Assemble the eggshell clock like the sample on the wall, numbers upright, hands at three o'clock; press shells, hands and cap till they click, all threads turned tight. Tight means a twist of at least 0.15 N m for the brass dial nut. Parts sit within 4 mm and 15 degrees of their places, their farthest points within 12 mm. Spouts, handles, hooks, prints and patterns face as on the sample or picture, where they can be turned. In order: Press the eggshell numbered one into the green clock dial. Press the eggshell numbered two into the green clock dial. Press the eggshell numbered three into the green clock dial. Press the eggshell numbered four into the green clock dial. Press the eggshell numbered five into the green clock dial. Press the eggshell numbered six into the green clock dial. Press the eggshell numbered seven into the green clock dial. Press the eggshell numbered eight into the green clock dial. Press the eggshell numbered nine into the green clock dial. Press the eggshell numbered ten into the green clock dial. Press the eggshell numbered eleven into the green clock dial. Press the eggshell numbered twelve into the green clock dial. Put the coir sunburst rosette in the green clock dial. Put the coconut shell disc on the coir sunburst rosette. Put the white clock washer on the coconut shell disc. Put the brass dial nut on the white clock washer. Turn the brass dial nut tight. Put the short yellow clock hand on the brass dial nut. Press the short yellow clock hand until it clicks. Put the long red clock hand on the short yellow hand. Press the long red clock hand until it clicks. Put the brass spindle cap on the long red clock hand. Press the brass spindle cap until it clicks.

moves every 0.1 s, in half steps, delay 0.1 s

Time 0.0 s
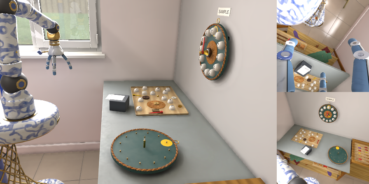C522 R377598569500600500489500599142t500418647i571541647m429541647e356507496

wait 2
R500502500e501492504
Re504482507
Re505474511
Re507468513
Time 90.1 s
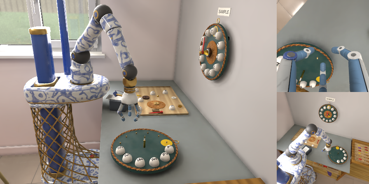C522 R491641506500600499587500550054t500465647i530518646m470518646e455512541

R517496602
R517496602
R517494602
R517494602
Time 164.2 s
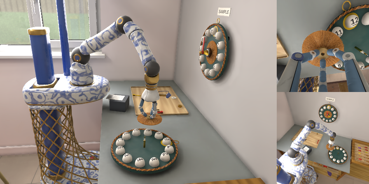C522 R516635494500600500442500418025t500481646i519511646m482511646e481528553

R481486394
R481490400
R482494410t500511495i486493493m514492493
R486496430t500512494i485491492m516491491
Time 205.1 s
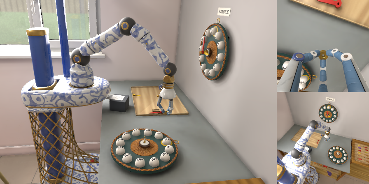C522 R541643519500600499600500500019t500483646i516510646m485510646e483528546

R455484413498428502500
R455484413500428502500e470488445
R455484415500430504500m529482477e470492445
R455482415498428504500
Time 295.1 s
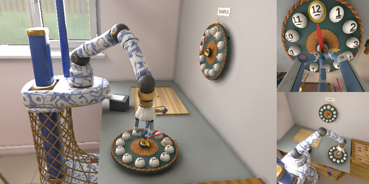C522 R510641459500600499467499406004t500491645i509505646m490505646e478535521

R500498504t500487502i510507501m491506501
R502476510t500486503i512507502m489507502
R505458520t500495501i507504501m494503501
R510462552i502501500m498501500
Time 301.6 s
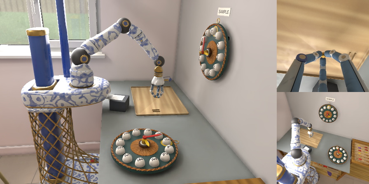C522 R536650592501600500474500404009t500489646i511507646m488507646e477531598

R481484393
R481484395
R481484395
R481482395
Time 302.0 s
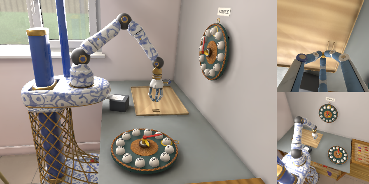C522 R531647568500600500474500404009t500489646i511507646m488507646e478524585

R481482395
R481484393
R481484393
R481484393
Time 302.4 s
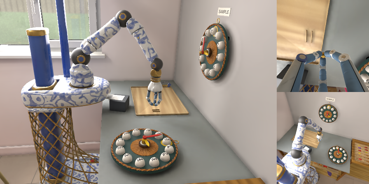C522 R526643545500600500474500404009t500489646i511507646m488507646e478520572

R481484395
R481484395
R481484395
R481484393
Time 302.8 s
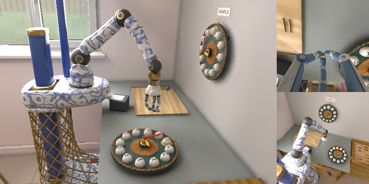C522 R522640521500600500474500404009t500489646i511507646m488507646e478519559

R481484395
R481484395
R481484395
R481486395
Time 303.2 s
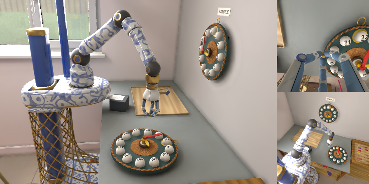C522 R518636500500600500474500404009t500489646i511507646m488507646e478520549

R481488395
R481490393
R481494395
R483494404
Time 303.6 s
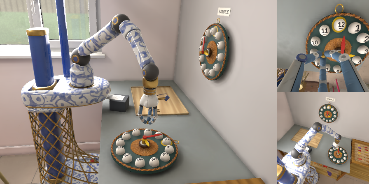C522 R513634474500600500474500404009t500489646i511507646m488507646e477527532

R486494420
R488496442
R493498462
R497498482
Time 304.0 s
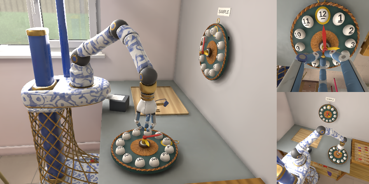C522 R510633460500600500474500404009t500489646i511507646m488507646e476532523

hold
Rt500505498i493495496m508494496
hold
R500502500
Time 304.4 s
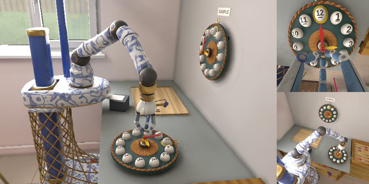C522 R510633459500600500474500404009t500489647i511506646m488506646e476532523

R498514502
R498526504
R498526502
R498520500
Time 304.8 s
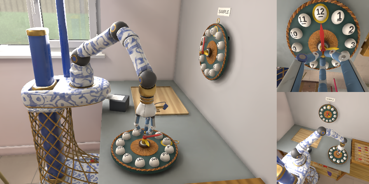C522 R510638460500600500474500404009t500488647i511506646m488506646e477533522

R498516500
R500512502
hold
hold
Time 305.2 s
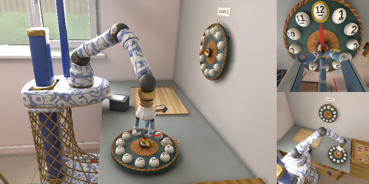C522 R510640460500600500473500404009t500489647i511506646m488506646e477535522

R500502500t500505498i495497498m506496497
Rt500502499i498499499m502499499
Rt500499500i501500500m499500500
Rt500498500i501501500m499501500
Rt500498500i502501500m498501500
Rt500497500i502501500m498501500
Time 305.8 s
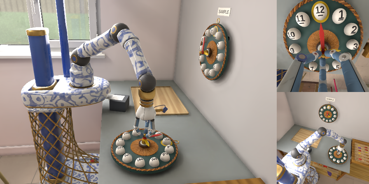C522 R510640460500600500474500404013t500487647i513507646m487507647e478535521

Rt500494500i504502500m496502500
Rt500495500i503502500m497502500
Rm499501500
hold
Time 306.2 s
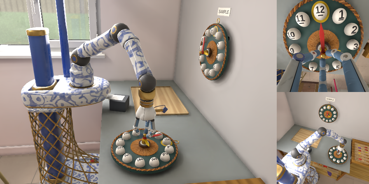C522 R510640460500600500474500404020t500482647i516509646m484509647e478535521

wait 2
R500498500
R500492498
R498488498
R498490498
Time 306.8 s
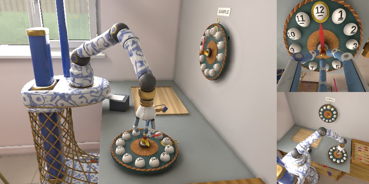C522 R510639460500600500474500404022t500481647i516509646m484509647e477534522

hold
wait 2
Rt500505500i496498500m504498500
hold
Rt500505500m504498500
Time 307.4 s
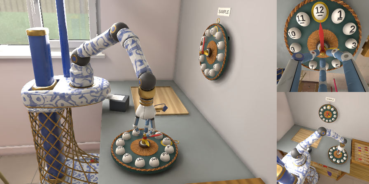C522 R510638459500600500474500404018t500483647i515509646m485508647e477534522

Rt500505500i496498500m505498500
Rt500505500i496498500m504498500
Rt500505500i496498500m505497500
Rt500505500i496498500m505497500
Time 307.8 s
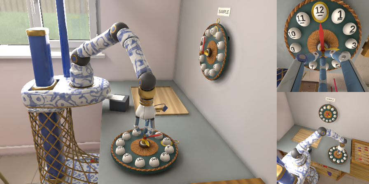C522 R510638459500600500474500404007t500489647i511506646m490506647e477534522

Rt500500499i496497500m500500499
Rt500503498i499499499m503498498
Rt500507496i493496495m509495494
Rm509495496
Ri494497497
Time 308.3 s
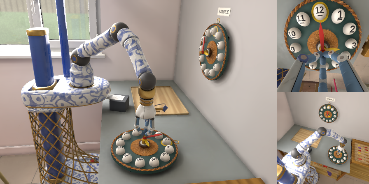C522 R510638460500600500474500404001t500492646i508505646m493505646e477534522

Rt500505498m506496497
hold
R500506500m506496496
R500514500
R500520500
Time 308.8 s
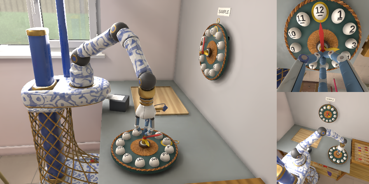C522 R510638459500600500474500404000t500493646i508505646m493504646e477534522

R500528500500500500500
R500530500m507496497
hold
hold
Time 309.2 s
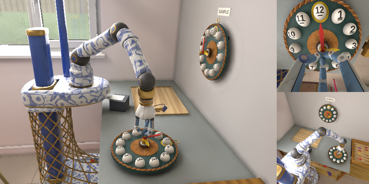C522 R510639460501600499474499404001t500493646i508505646m492505646e477534521

R500518498t500502499i497498498m504498498
R500510498t500501500i499500500m501500500
R500504498t500499500i501500500m499500500
R500496500t500498500i502501500m498501500
R500478500t500497500i502502500m498501500
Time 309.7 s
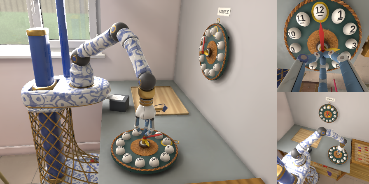C522 R510638460500600500474500404003t500491646i509505646m492505646e477534522

R500456502t500497500i503502500m497502500
R501438516t500491500i508505500m492504500
R503430534t500485501i513507501m488507501
R506444560t500482501i516509501m484509501
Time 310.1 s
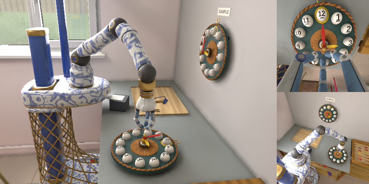C522 R510628462500600500473500404015t500485646i513508645m487508646e475529524

R507464580t500483501i515508501m485509501
R507474590t500489500m490506500
R507478592
R509478592i502501500
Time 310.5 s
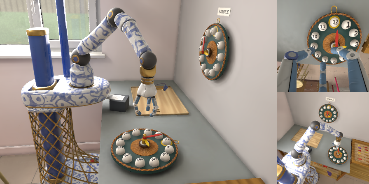C522 R511620480501600499474499404051t500466647i529517647m471517647e472518537

R507478590e482468561
R507478590
R507478590
R506480580
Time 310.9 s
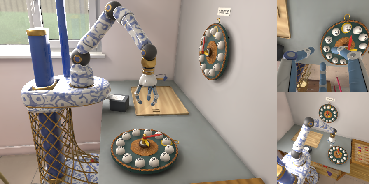C522 R513614502501600499473499404054t500465647i530518647m470518647e465508553

R506484568
R504488550
R503492532
R500496514
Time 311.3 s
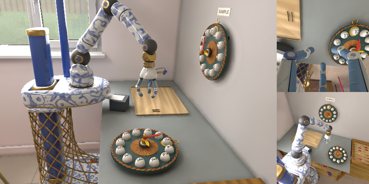C522 R514611514500600499473499404054t500465647i530518647m470518647e461505559

hold
hold
hold
hold
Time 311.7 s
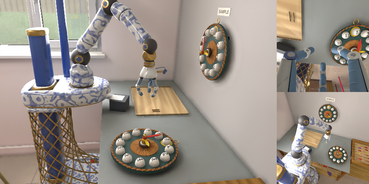C522 R514611514500600500473500404054t500465647i530518647m470518647e461505559

hold
hold
hold
hold
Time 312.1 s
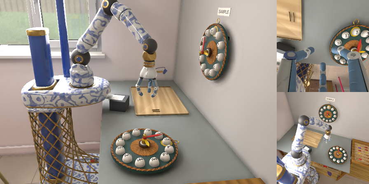C522 R514611514500600500473500404054t500465647i530518647m470518647e461505559

done
